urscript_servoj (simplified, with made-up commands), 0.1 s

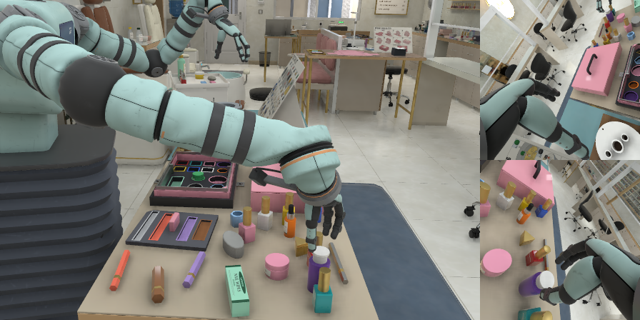R joints 51 75 -59 55 145 -63 -49, 535 -505 101, 0 0 -100, 77 64 0, 45, tips 13 10 105, 18 68 105, 3 68 105. L joints 54 37 -3 102 111 -133 44, 516 203 309, 0 0 -100, -71 70 0, 81, tips 13 10 103, 18 -89 104, 3 -90 105. Torso joints 291. Base. Camera 268 -1072 466, 20 91 -35, 98 -21 2
right: servoj([0.8922, 1.3017, -1.0295, 0.9608, 2.5346, -1.0987, -0.8537])
right: rq_move(113)
right: set_thumb([0.013, 0.010, 0.105])
right: set_index([0.018, 0.068, 0.105])
right: set_middle([0.003, 0.068, 0.105])
left: servoj([0.9490, 0.6510, -0.0509, 1.7773, 1.9457, -2.3140, 0.7694])
left: rq_move(0)
left: set_thumb([0.013, 0.010, 0.103])
left: set_index([0.018, -0.089, 0.104])
left: set_middle([0.003, -0.090, 0.105])
set_torso([0.291])
set_base([0.000, 0.000, 0.0000])

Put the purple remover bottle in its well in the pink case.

right: servoj([0.8773, 1.2773, -1.0226, 0.9351, 2.5319, -1.0908, -0.8767])
right: rq_move(185)
right: set_thumb([0.013, 0.023, 0.105])
right: set_index([0.018, 0.056, 0.105])
right: set_middle([0.004, 0.056, 0.105])
